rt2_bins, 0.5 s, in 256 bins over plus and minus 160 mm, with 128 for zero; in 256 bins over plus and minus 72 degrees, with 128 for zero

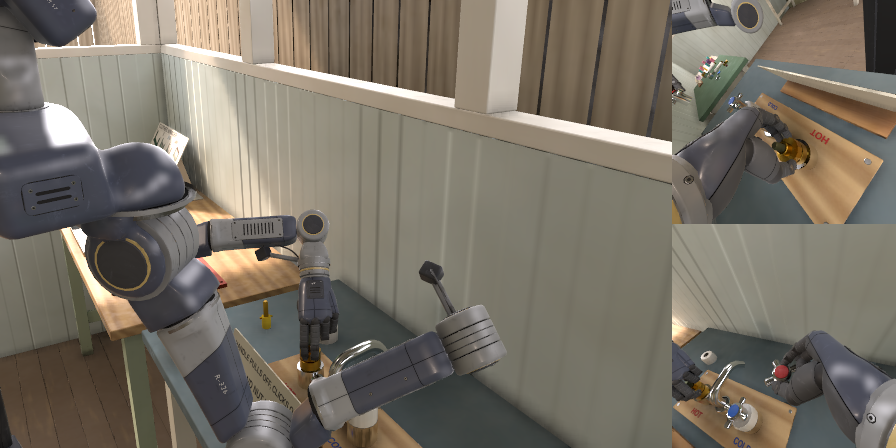R 480 -346 220, 8 71 -70, 99 -11 0, 12, tips 14 27 124, 16 64 125, 6 45 62, -10 43 55, -22 42 51. L 469 -49 93, 0 1 -100, 61 79 1, 33, tips 13 -23 124, 25 -70 125, 7 -71 125, -10 -42 57, -22 -42 51. Base. Camera -198 -841 740, 64 69 -35, 73 -68 0

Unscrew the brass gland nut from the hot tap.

0 128 128 128 128 128 128 254 128 128 128 128 128 128 128 128 128 128 128 128 128 128 128 128 128 128 128 128 225 207 128 128 128 128 128 128 128 128 128 128 128 128 128 128 128 128 128 128
